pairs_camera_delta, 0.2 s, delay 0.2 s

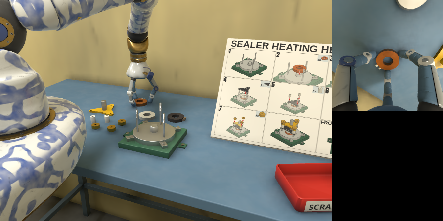R -99 -42 1086, 0 92 38, -100 1 -2, 60, tips 0 -38 147, 33 19 147, -33 19 147. Base. Camera 404, 0 -92 -39

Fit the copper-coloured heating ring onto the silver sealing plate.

position x=+0 y=+2 z=+1 grip=-1 thumb thumb_x=+0 thumb_y=+0 thumb_z=+0 index index_x=+0 index_y=+0 index_z=+0 middle middle_x=-1 middle_y=+0 middle_z=+0 | base forward=+0 left=+0 turn_left=+0.0
